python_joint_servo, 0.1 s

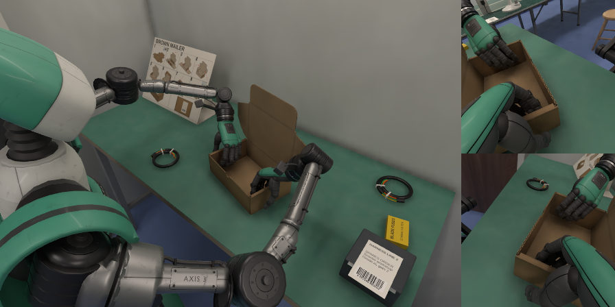R joints 69 29 -48 70 95 -100 -49, 514 -119 39, -38 -5 -92, -2 100 -4, 30, tips 15 24 124, 21 69 125, 4 69 126, -13 70 121, -27 72 109. L joints 100 33 -103 67 137 -79 -61, 514 112 38, -39 6 -92, 7 100 3, 29, tips 15 -25 124, 21 -69 125, 4 -69 125, -12 -70 122, -28 -72 109. Torso joints 186. Base. Camera 150 -533 668, 42 65 -63, 82 -57 -5
right.servo_j([1.204, 0.498, -0.836, 1.220, 1.664, -1.740, -0.847])
right.gripper.move(0.030)
right.move_thumb(0.015, 0.024, 0.124)
right.move_index(0.021, 0.069, 0.125)
right.move_middle(0.004, 0.069, 0.126)
right.move_ring(-0.013, 0.070, 0.121)
right.move_little(-0.027, 0.072, 0.109)
left.servo_j([1.752, 0.578, -1.802, 1.171, 2.383, -1.386, -1.071])
left.gripper.move(0.029)
left.move_thumb(0.015, -0.025, 0.124)
left.move_index(0.021, -0.069, 0.125)
left.move_middle(0.004, -0.069, 0.125)
left.move_ring(-0.012, -0.070, 0.122)
left.move_little(-0.028, -0.072, 0.109)
torso.move(0.186)
base.move(0.000, 0.000, 0.000)

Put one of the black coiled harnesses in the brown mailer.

right.servo_j([1.182, 0.560, -0.794, 1.365, 1.657, -1.687, -0.767])
right.gripper.move(0.044)
right.move_thumb(0.015, 0.017, 0.124)
right.move_index(0.021, 0.077, 0.125)
right.move_middle(0.004, 0.077, 0.126)
right.move_ring(-0.013, 0.077, 0.121)
right.move_little(-0.027, 0.078, 0.109)
left.servo_j([1.795, 0.666, -1.777, 1.306, 2.352, -1.310, -1.025])
left.gripper.move(0.043)
left.move_thumb(0.015, -0.017, 0.124)
left.move_index(0.021, -0.076, 0.125)
left.move_middle(0.004, -0.076, 0.125)
left.move_ring(-0.012, -0.077, 0.122)
left.move_little(-0.028, -0.079, 0.109)
base.move(0.000, 0.000, -0.001)
